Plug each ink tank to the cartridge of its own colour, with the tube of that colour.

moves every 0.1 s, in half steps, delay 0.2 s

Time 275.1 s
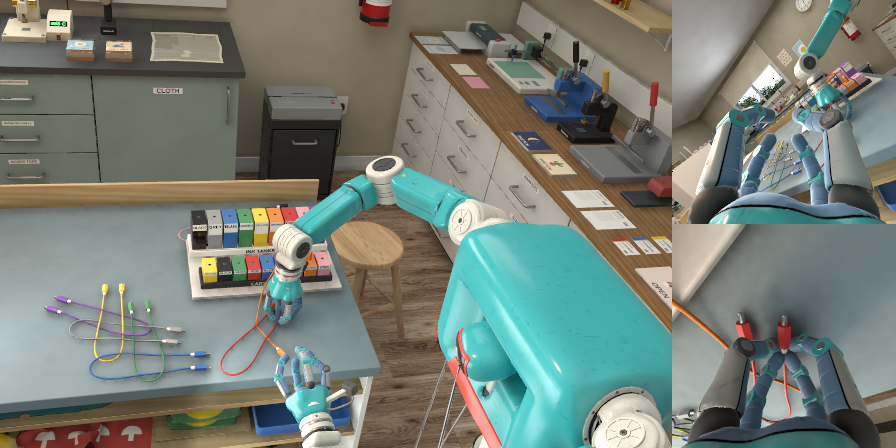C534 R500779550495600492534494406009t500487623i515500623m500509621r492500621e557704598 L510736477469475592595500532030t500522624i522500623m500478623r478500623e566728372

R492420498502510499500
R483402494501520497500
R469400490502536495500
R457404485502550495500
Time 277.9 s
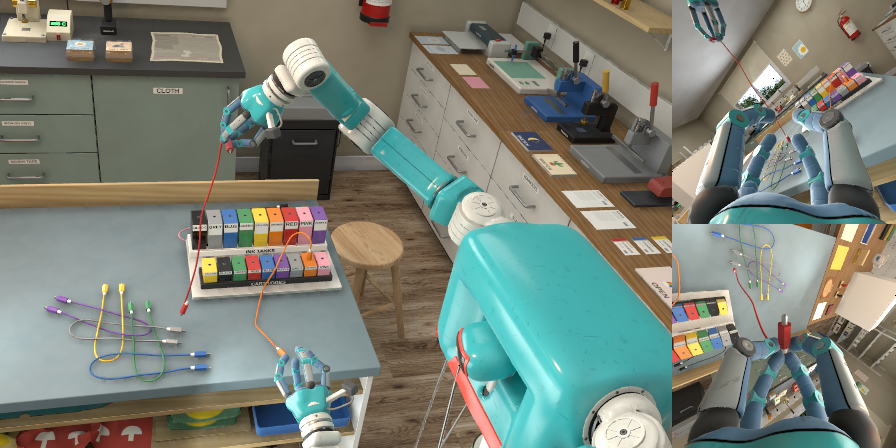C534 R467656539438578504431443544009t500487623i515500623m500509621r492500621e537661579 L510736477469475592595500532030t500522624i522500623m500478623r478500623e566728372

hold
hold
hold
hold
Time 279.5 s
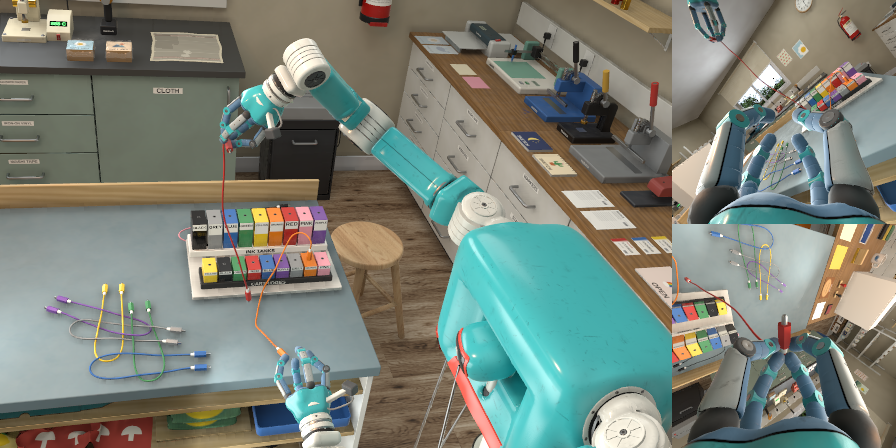C534 R467656539437578504431442544009t500487623i515500623m500509621r492500621e537661580 L510736477469475592595500532030t500522624i522500623m500478623r478500623e566728372

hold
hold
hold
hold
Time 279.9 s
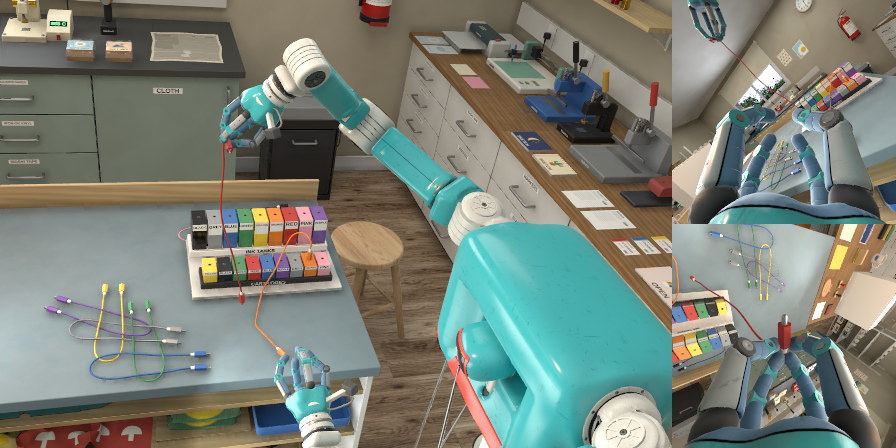C534 R467656539437578504431442544009t500487623i515500623m500509621r492500621e537661579 L510736477469475592595500532030t500522624i522500623m500478623r478500623e566728372

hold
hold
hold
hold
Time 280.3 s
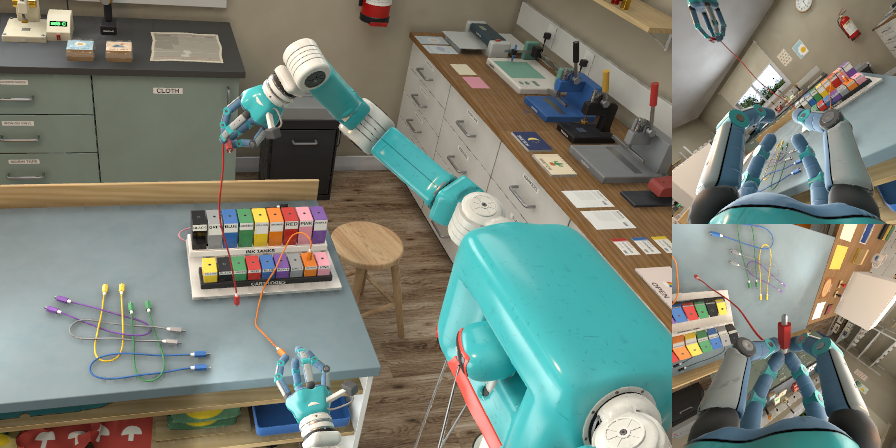C534 R467656539437578504431442544009t500487623i515500623m500509621r492500621e537661579 L510736477469475592595500532030t500522624i522500623m500478623r478500623e566728372

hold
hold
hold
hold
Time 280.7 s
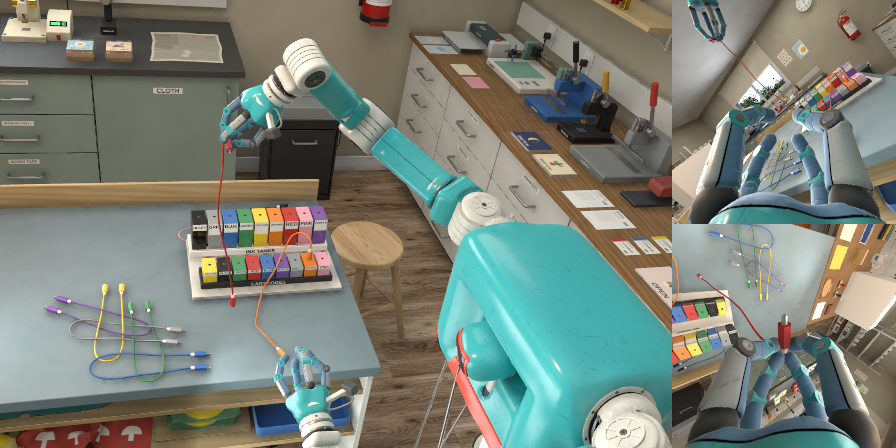C534 R467656539437578504431442544009t500487623i515500623m500509621r492500621e537661579 L510736477469475592595500532030t500522624i522500623m500478623r478500623e566728372

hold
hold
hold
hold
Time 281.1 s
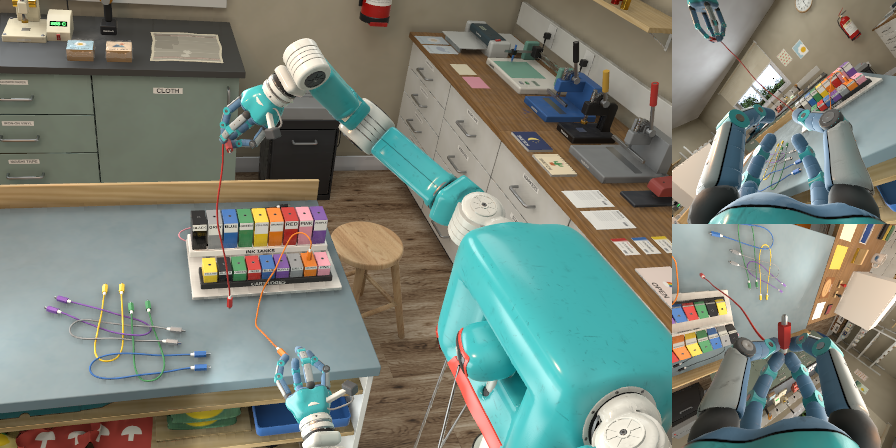C534 R467656539437578504431442544009t500487623i515500623m500509621r492500621e537661579 L510736477469475592595500532030t500522624i522500623m500478623r478500623e566728372

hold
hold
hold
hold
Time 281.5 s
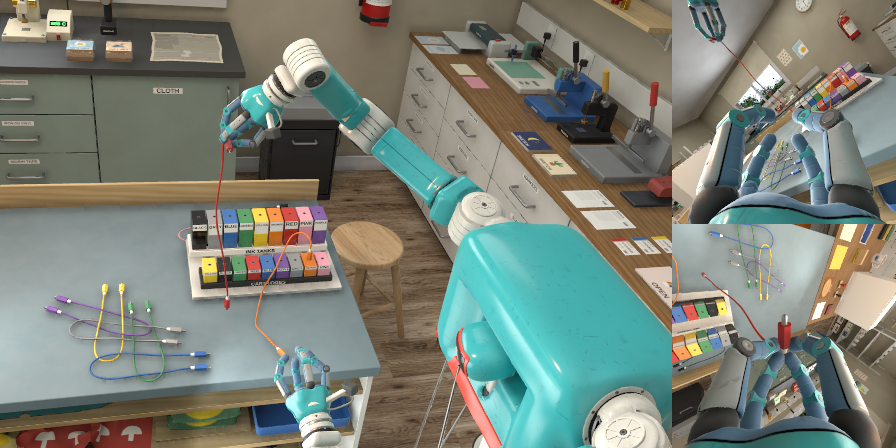C534 R467656539437578504431442544009t500487623i515500623m500509621r492500621e537661579 L510736477469475592595500532030t500522624i522500623m500478623r478500623e566728372

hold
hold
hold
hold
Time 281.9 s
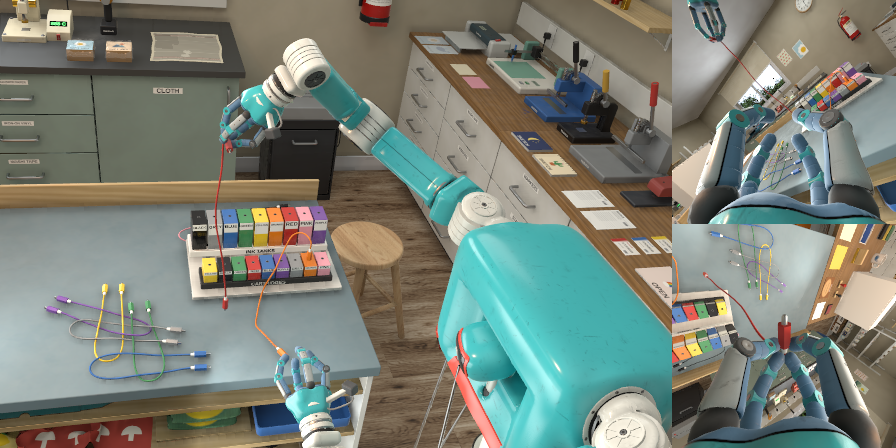C534 R467656539437578504431442544009t500487623i515500623m500509621r492500621e537661579 L510736477469475592595500532030t500522624i522500623m500478623r478500623e566728372

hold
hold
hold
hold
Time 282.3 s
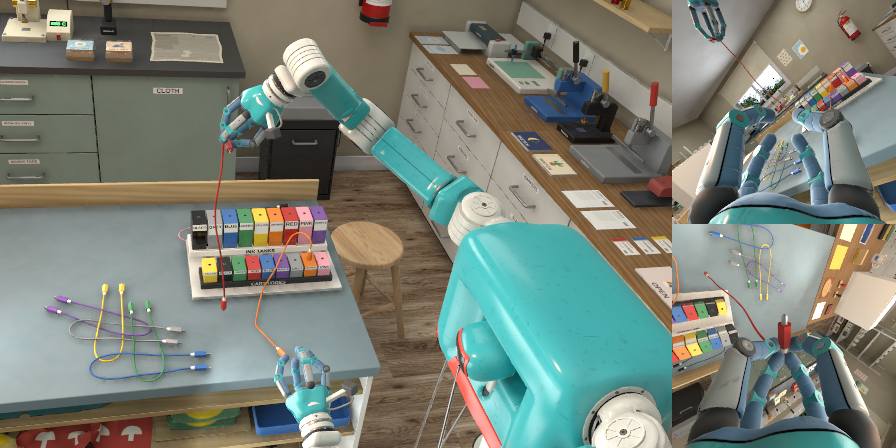C534 R467656539437578504431442544009t500487623i515500623m500509621r492500621e537661579 L510736477469475592595500532030t500522624i522500623m500478623r478500623e566728372

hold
R514508492499500494500e506490503
R525526483497500486500e508492507
R536550478496500484500e511508515
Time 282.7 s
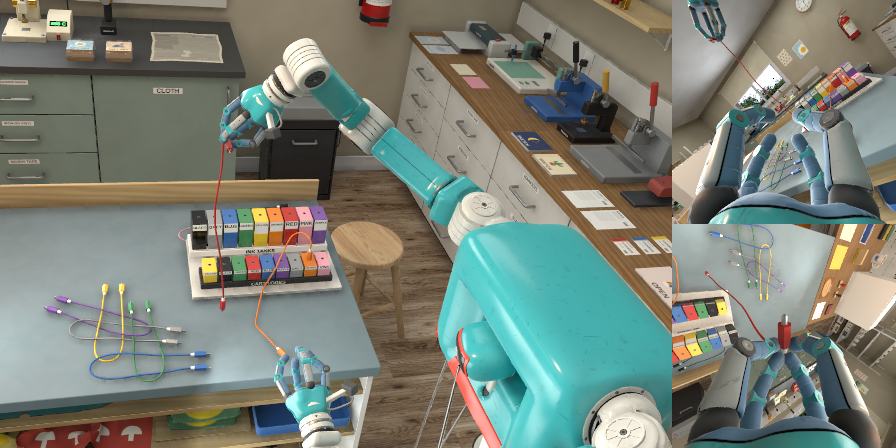C534 R468657539439579504430444544009t500487623i515500623m500509621r492500621e537660580 L510736477469475592595500532030t500522624i522500623m500478623r478500623e566728372

R545574474496498484500
R550586474498498485500
R551590473497500483500 L500496504
R547592478501500481500 L494492522
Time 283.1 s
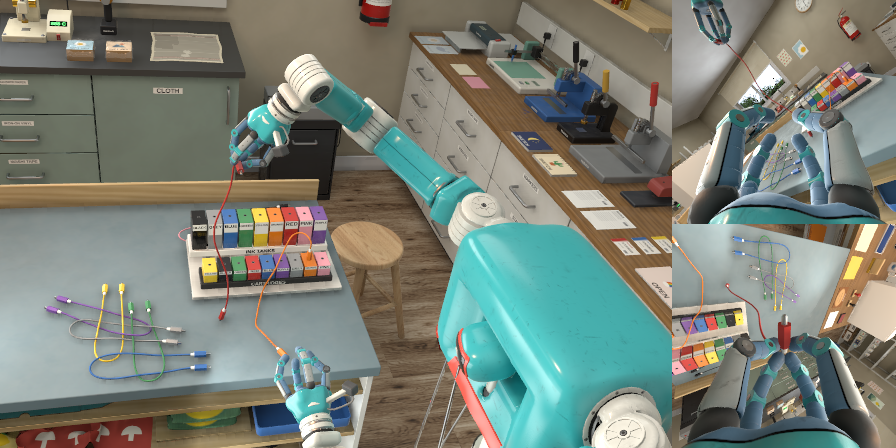C534 R476669534447585501424452545009t500487623i515500623m500509621r492500621e540664584 L510737477469475592595500532030t500522624i522500623m500478623r478500623e566728372

R540594486506502478500 L487484546
R535600496512504472500 L477476577
R529604502518504467500e486520492 L469472600500502500500
R526604506520504466500e482514485 L469470603
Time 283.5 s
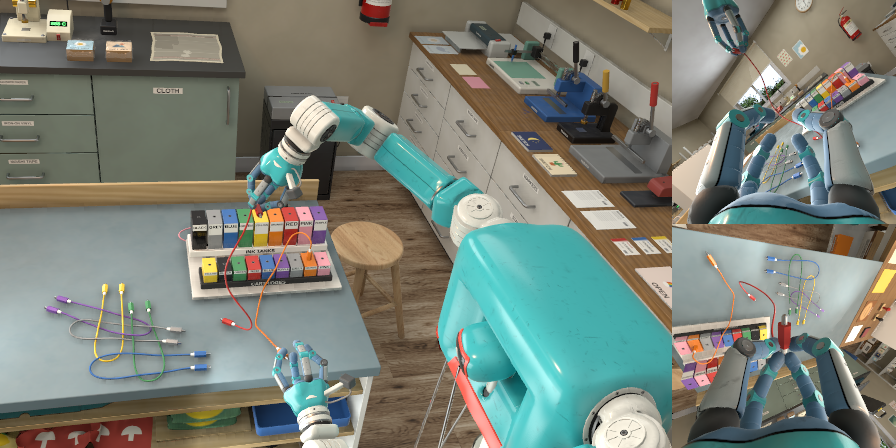C534 R485691530461592504419463545009t500486623i515500623m500509621r492500621e540670586 L508735484469474592595500532030t500522624i522500623m500478623r478500623e563727381

R524600505521504468500e480512481 L473472594
R524586498518504471500e478510478 L479478569
R523568487515504478500e475510473 L487484546501500502500
R518540478507502489500e482498476 L494492522
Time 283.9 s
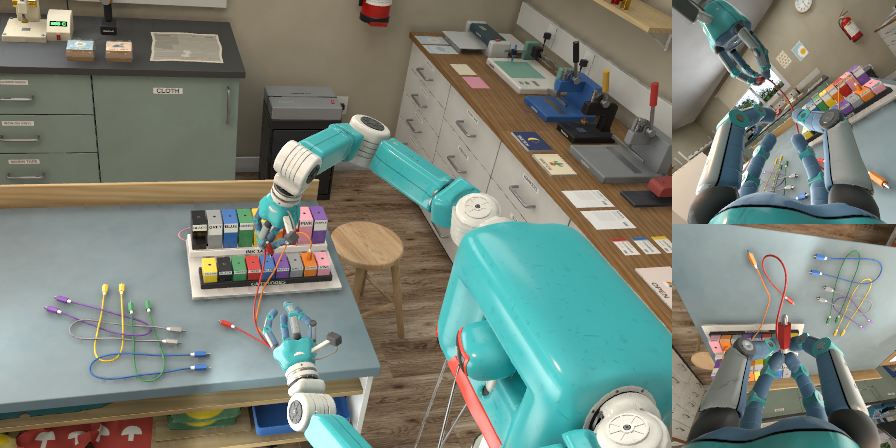C534 R491714531485597520413477543009t500487623i515500623m500509621r492500621e535673582 L501729506470474592595499531030t500522624i522500623m500478623r478500623e558722402

R513518474502500496500e487494482
R508502482e491498489 L502496499
hold
hold
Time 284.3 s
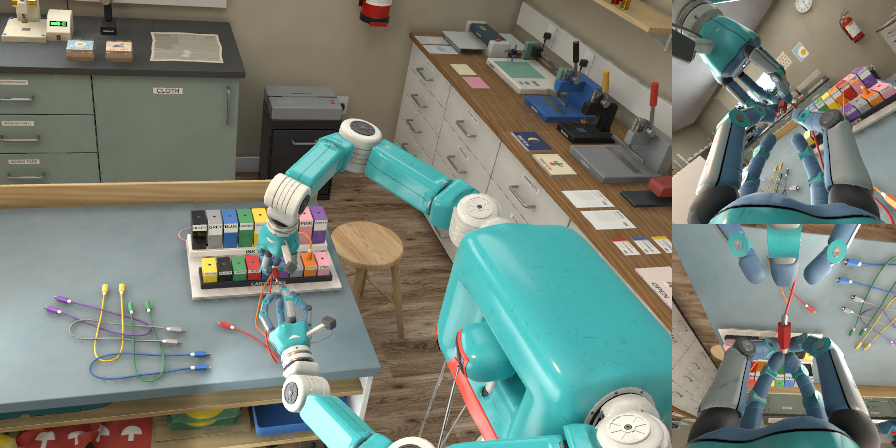C534 R495722526492597525412482543009t500487623i515500623m500509621r492500621e532673578 L500728510470473592595500531030t500522624i522500623m500478623r478500623e558721406

hold
hold
hold
hold
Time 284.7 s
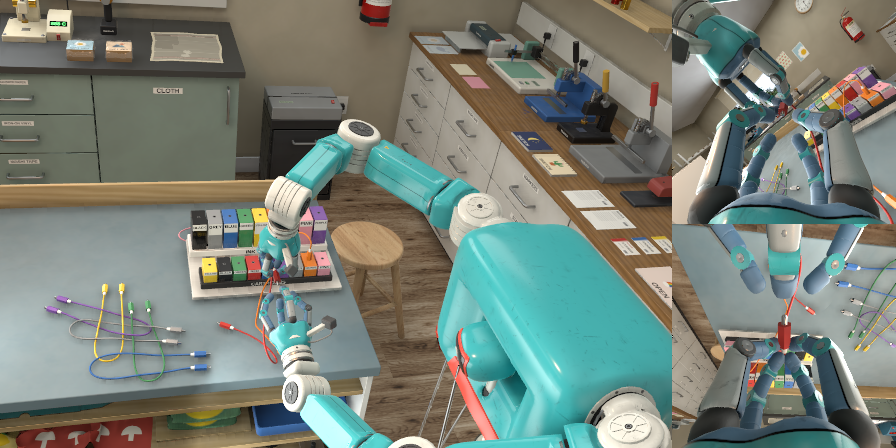C534 R495722526492597525412482543009t500487623i515500623m500509621r492500621e532673578 L500728510470474592595500531030t500522624i522500623m500478623r478500623e558721406

hold
hold
hold
R503498498
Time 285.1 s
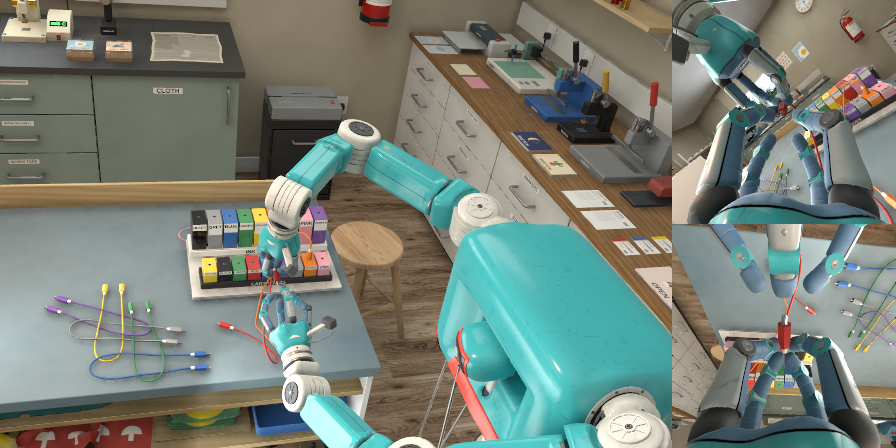C534 R495722526492597525412482543009t500487623i515500623m500509621r492500621e532673578 L500728510470474592595500531030t500522624i522500623m500478623r478500623e558721406

R511500482505502504500 L502494499498500501500
R517502465510502506500e479492468 L503492498
R516504459e479490466
R513504463e482492469 L502496499
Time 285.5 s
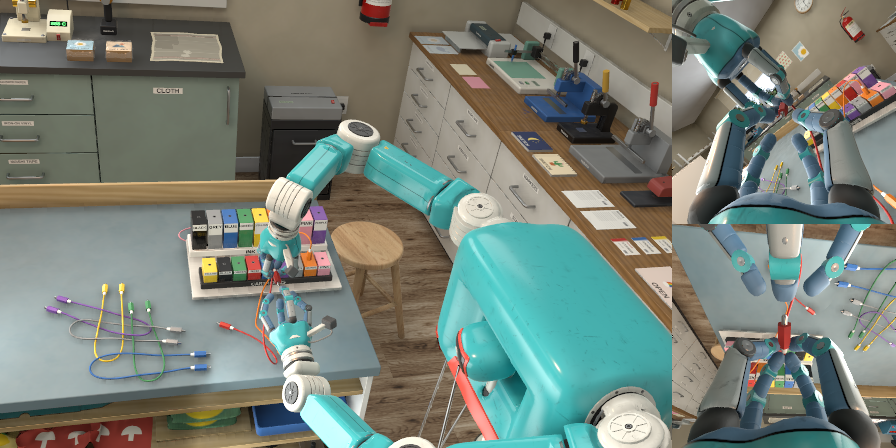C534 R496723524491596527412479543009t500487623i515500623m500509621r492500621e530672575 L500727510470474592595501531030t500522624i522500623m500478623r478500623e558721405

R509504476 L501496502499500498500
R506502487 Lt500495500i496500500m500504500r504500500
Lt500494500m500505500
R503498498 L503498501t500494500i495500500m500505500r505500500
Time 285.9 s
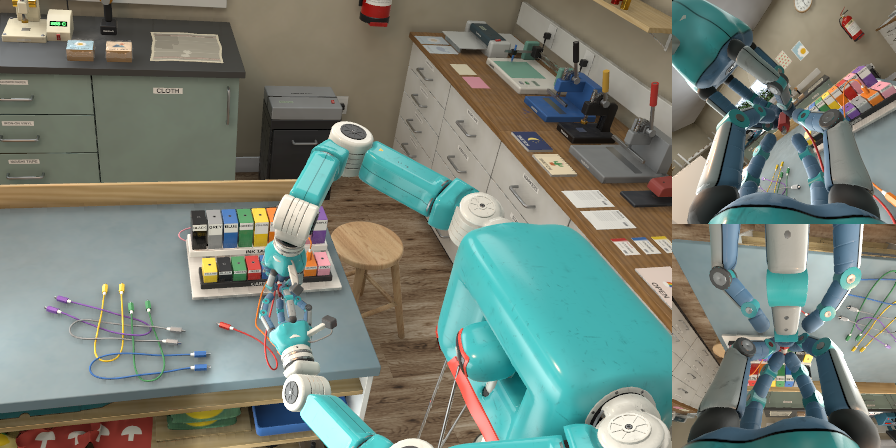C534 R498724517490595529412478543009t500487623i515500623m500509621r492500621e527672570 L500727509470475592595500531028t500521624i521500623m500479623r479500623e557720405

Lt500494499i495500500m500506499r505500500
Lt500494499i495500500m500506499r505500500
L503496501t500495500i495500500m500506500r505500500
Lt500501500i495500500m500505500r505500500
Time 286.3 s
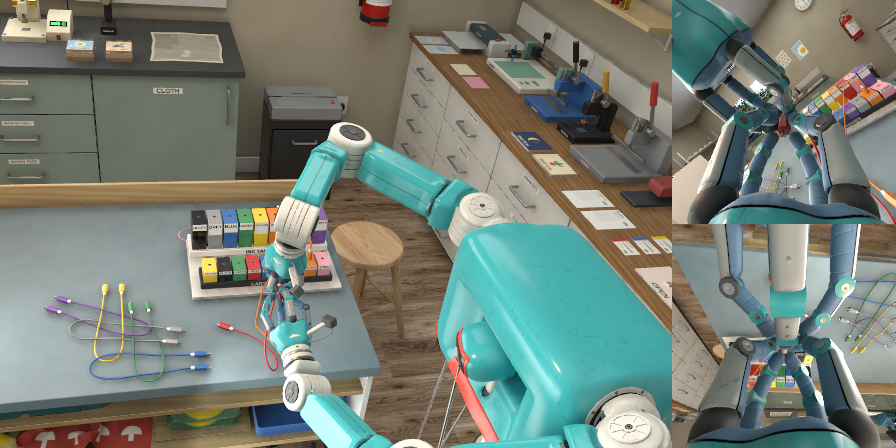C534 R498724517490595529412478543009t500486623i514500623m500509621r492500621e527672570 L500727509470475592595500531015t500513623i516500623m500484623r485500623e558720405

Lt500502500i495500500m500505500r505500500
Li499500500m500505500r505500500
Lt500498499i497500499m500502499r502500499
Lt500493497i491500495m500507495r508500495
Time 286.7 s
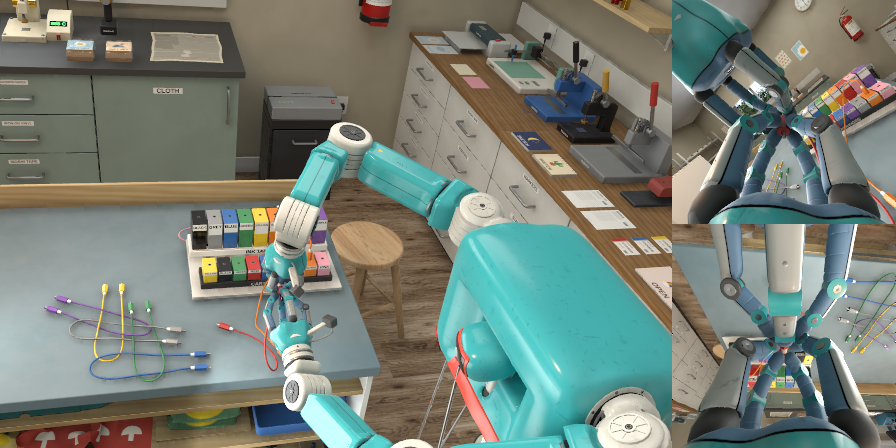C534 R498724517490595529412478543009t500486623i514500623m500509621r492500621e527672570 L500727509470475592595500531011t500513623i513500624m500489624r488500624e557720405

Lt500490495i485500492m500513492r514500491
Ri484500492 Lt500492496i487500493m500511494r512500493
Rt500507496i489500494m500493496r506500496
Rt500500498i498500498m500503500r496500500 Lt500492496
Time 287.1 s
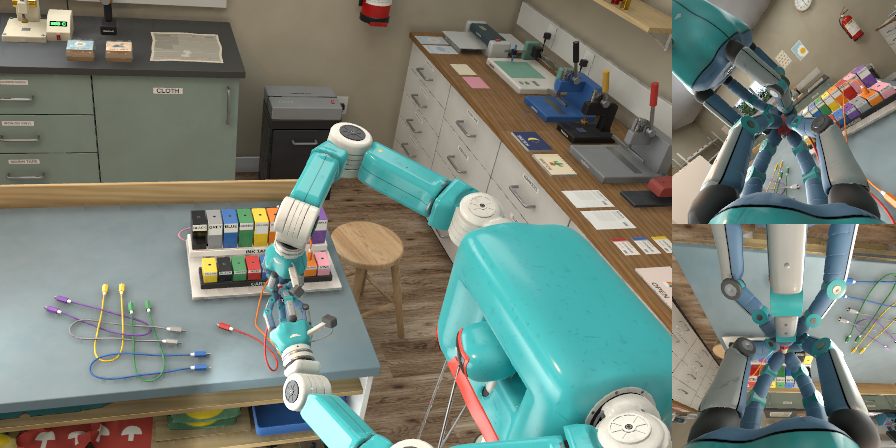C534 R498724517490595529412478543009t500486623i515500623m500509621r492500621e527672570 L500727509470475592595500531007t500511623i512500623m500491622r489500623e557720405

Rt500494500i504500500m500510502r489500502 Li487500493m500511494r512500493
Rt500494500i505500500m500511502r488500502 Lr513500493
Rt500495501i505500501m500510503r490500503 Lt500491496
Rt500498500m500504501r495500501 Li486500492
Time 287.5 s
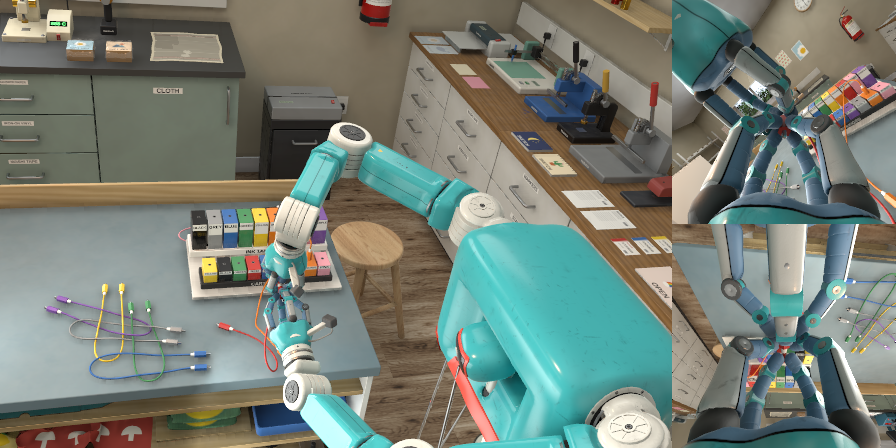C534 R498724517490595529412478543018t500483623i517500623m500514622r487500622e527672570 L500727509470475592595500531007t500511623i512500623m500491622r489500623e557720405

Ri501500500 Lt500491495m500512493
R501496502497500499500t500497500i503500500m500503500r497500500 Lr514500493
R500496504485500495500r497500500 Lt500490495i485500492r514500492
R500498509469500490500 Lm500513493
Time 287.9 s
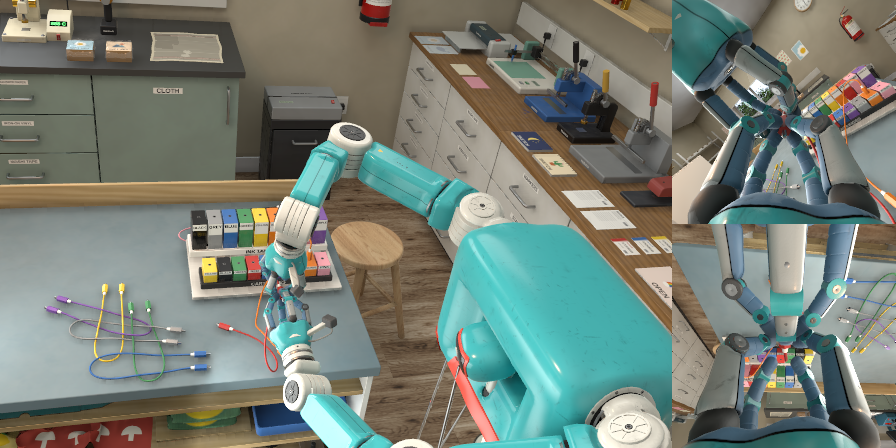C534 R498724517490595529412478543027t500479623i520500623m500520623r480500623e527672570 L500727509470475592595500531007t500511623i511500623m500491622r489500623e557720405

R499498514450500485500
R496498518435500479500 Lt500490494i484499491r515499491
R496498518429498476500 Lt500489494
R497498515427498477500 Lm500514492
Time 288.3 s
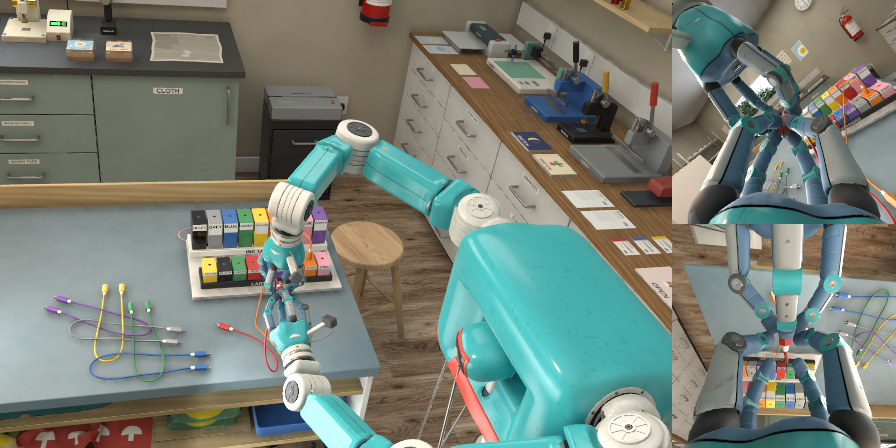C534 R498724518500600501411500546033t500477623i523500623m500523623r477500623e536674583 L500727509470475592595500531007t500511623i511500623m500491622r489500623e557720405

R495498512427500477500 Li483499490
R498502508427500477500
R501506502427500477500
R502506496430500478500
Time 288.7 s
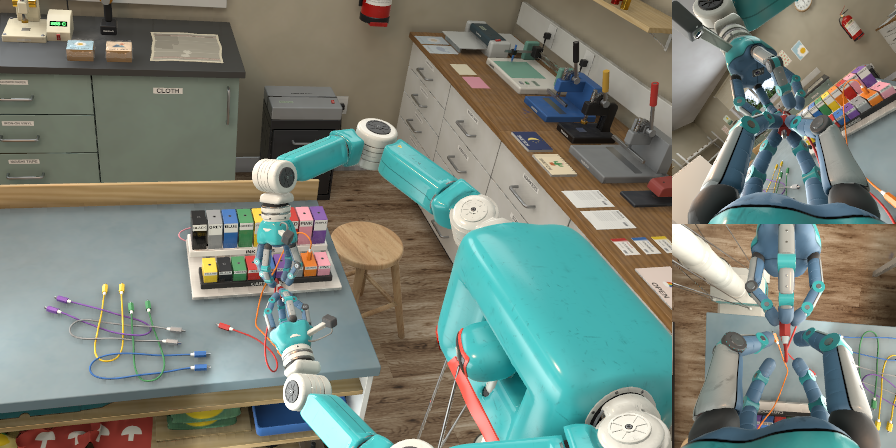C534 R497724520519580443415543532033t500477623i523500623m500523624r477500623e546680593 L500727509470475592595500531007t500511623i511500623m500491622r489500623e557720405

R503506494433500478500
R504506491436500481500e508588498
R506506487453498485500e504584491
R509506483473498490500t500504500i496500500m500495500r504500500e503562489
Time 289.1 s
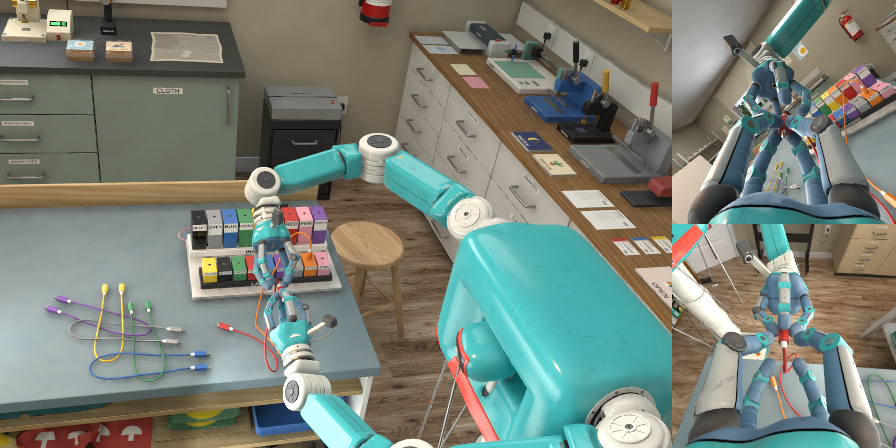C534 R497725518527544414423563508033t500477623i523500623m500523624r477500623e549695594 L500727509470475592595500531007t500511623i511500623m500491622r489500623e557720405

R507502484489500497500t500505500i495500500m500494500r505500500e501534493
R505500493497500499500t500505500i495500500m500494500r505500500
R503498501t500505500i495500500m500494500r505500500
Rt500505500i495500500m500494500r505500500
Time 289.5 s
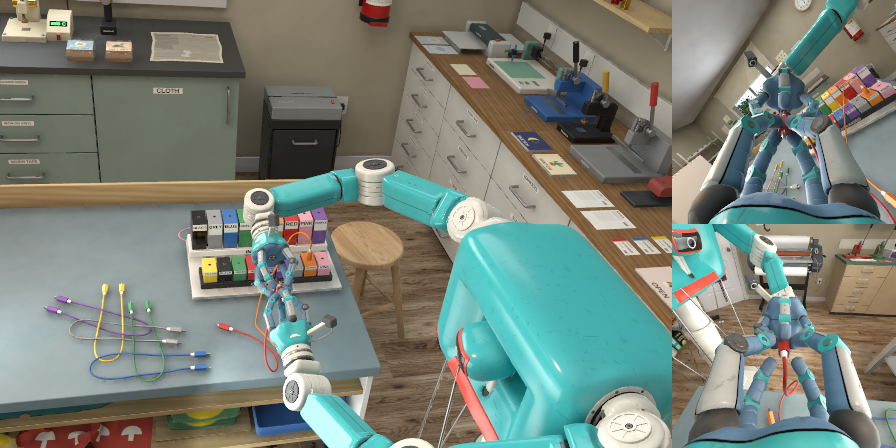C534 R498726515530526408427568495025t500480623i520500623m500519624r480500623e549704593 L500727509470475592595500531007t500511623i511500623m500491622r489500623e558720405

Rt500505500i495500500m500494500r505500500 Lt500488493i483499490m499513492r515499491
Rt500505500i494500500m500493499r505500500
Rt500505500i494500500m500493499r506500500 Li483499490m499513492r515499491
Ri494500500m500494500r506500500 Li483499490m499513492r515499491
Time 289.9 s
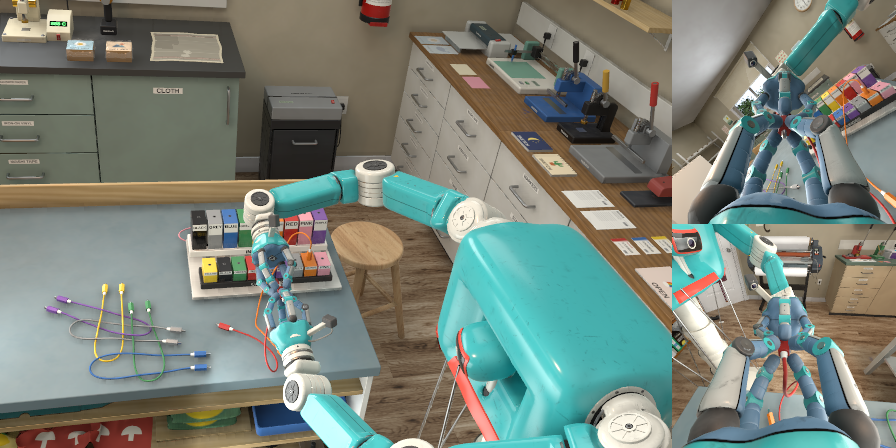C534 R498726516530526408427568495012t500487623i514500624m500512624r486500623e549704593 L500727509470475592595500531007t500511623i511500623m500491622r489500623e558720405

Rt500500499i499500499m500499499r506500499 Li483499490m499513493r515499492
Rt500505497i493500496m500493496r505500497 Li483499490m499513493r515499492
Rt500509495i487500492m500487492r511500493 Li483499490m499513493r515499492
Rt500512494i483500491m500483490r514500491 Li483499490m499513492r515499491
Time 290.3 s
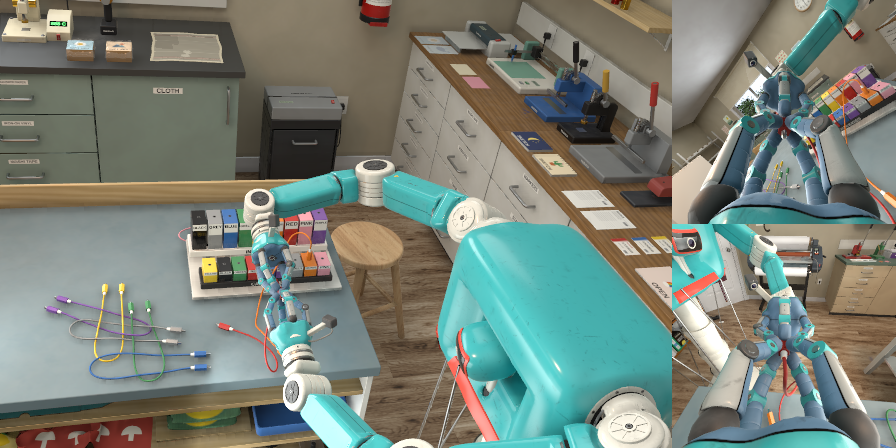C534 R498726516530526408427568496010t500487624i513500624m500511625r489500624e549704593 L500727509470475592595500531007t500511623i511500623m500491622r489500623e558720405

Rt500509495i487500493m500486492r511500493 Li483498490m499513492r515498491
Rt500509496m500487493r511500494 Li483498490m499513492r515498491
Li483498490m499513493r515498492
Li483498490m499513493r515498492
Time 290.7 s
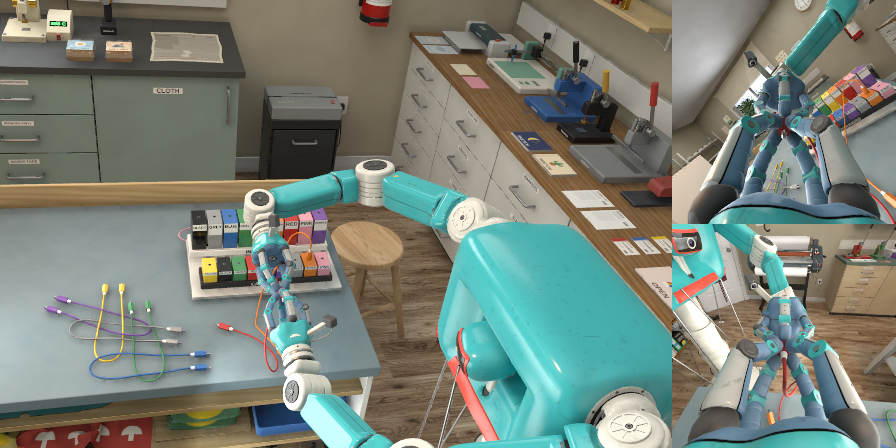C534 R498726515530526408427568495008t500489623i511500623m500510623r490500623e549704593 L500727509470475592595500531007t500511623i511500623m500491622r489500623e558720405

Li483498490m499513493r515498492
Li483498491m499513493r515498492
Rt500512493i482500490m500482489r516500490 Lt500491495i487499493m499510495r512499494
Rt500521486i471500479m500471478r528500480 L503496501501500502500t500497498i496499498m500504498r504499498
R501496502t500529476i461500463m500461461r537500464e502508499 Lt500501500i501500500m500499500r499500500
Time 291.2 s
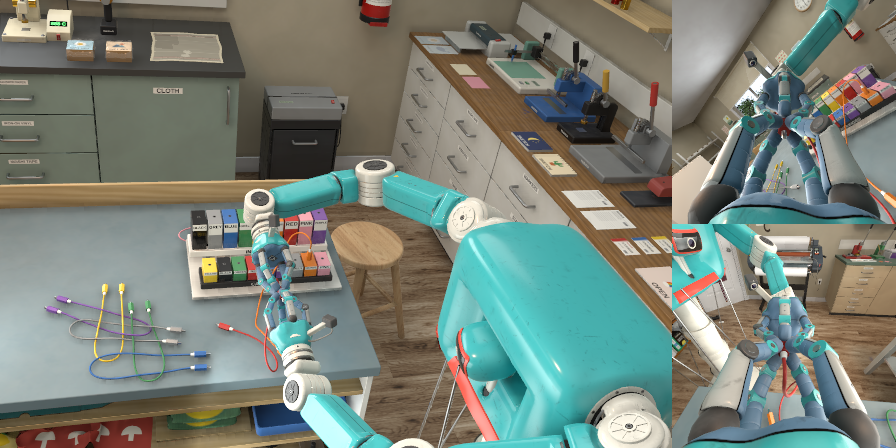C534 R498726516530526408427568495007t500489623i511500623m500510623r490500623e549704593 L500727509470475592595500531007t500511623i511500623m500490623r489500623e558720405

R495488519t500530475i461500461m500460459r538500462e504512500 Lt500502500i502500500m500498500r498500500
R489480541501500502500t500529476e505508502 Lt500503500i503500500m500497500r497500500
R480476571511500503500t500530475i460500459m500459457r539500460e504500502 Lt500504499i504500499m500496499r496500499
R474482593526500506500e499486503 L502500496t500508500i508500500m500490500r491500500
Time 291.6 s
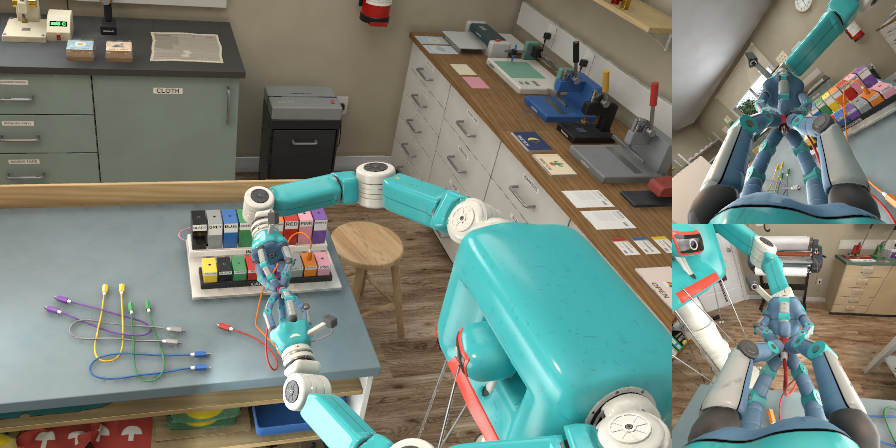C534 R497724520530526408427568496005t500490622i510500623m500509623r491500622e550705593 L500727510470474592595500531012t500514623i514500623m500488623r487500623e558720405

R472500605544502512500t500530474e498460508 L509504479
R473518607560504517500t500532470i458500452m500458450r541500454e498440513 L516510456
R475526606566504520500t500533469i457500450m500457448r541500452 L526518423
R475528606566504520500 L532524403
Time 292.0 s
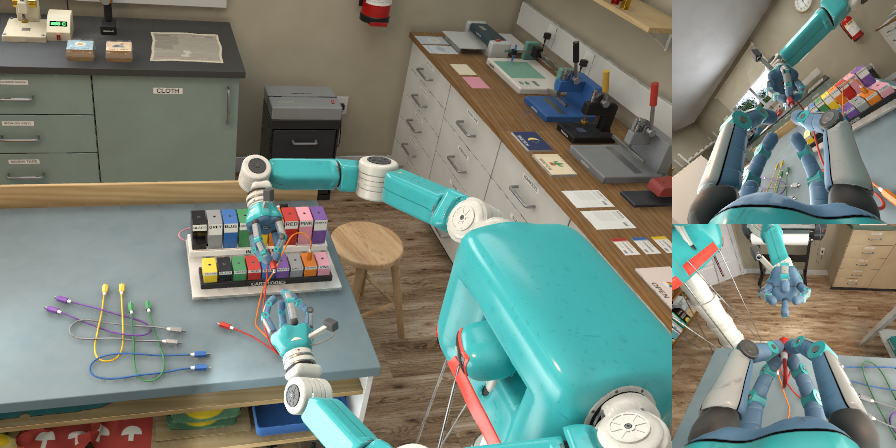C534 R491726542525555420422560517005t500490622i510500623m500509623r491500622e550698595 L501728505470474592595500531028t500521623i521500623m500480623r479500623e558722399

R475528606569504521500 L536526401502500499500
R476530603566504520500 L532522415
R475540602562504520500 L525516435
R476550596557502519500 L516510456
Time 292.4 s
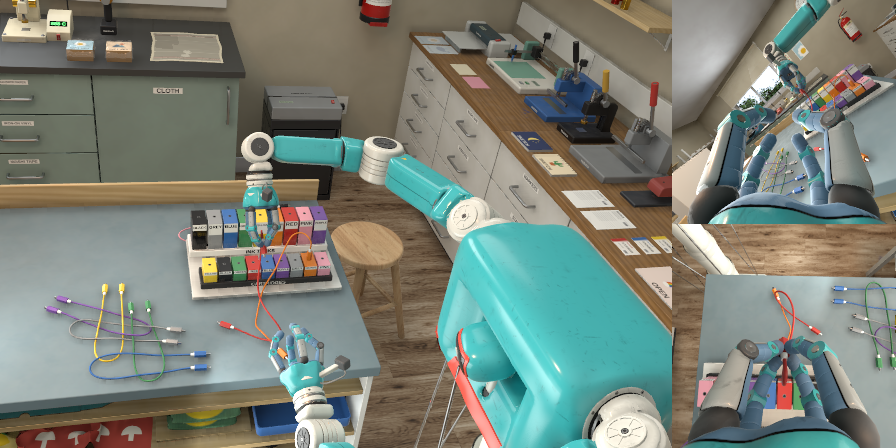C534 R485733566512590457416532543005t500490622i510500623m500509623r491500622e551689597 L508734484469474592595500532029t500521623i521500623m500479623r478500623e563727378

R479556585549502514500 L509504479
R484554569537502509500
R489542550526500506500 L500498500
R493528532517500506500
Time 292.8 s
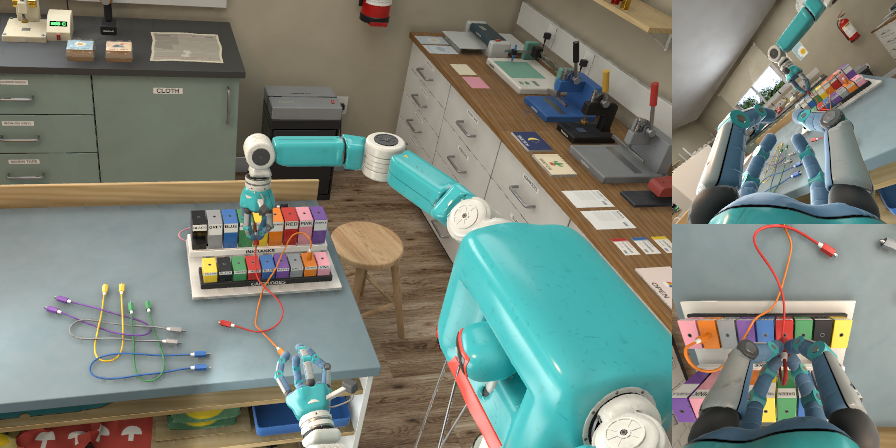C534 R479747587502600494415505552005t500490622i510500623m500509623r491500622e551689597 L510736479470474592595500531029t500521623i521500623m500479623r478500623e565727373

R497514515509500504500
hold
hold
hold
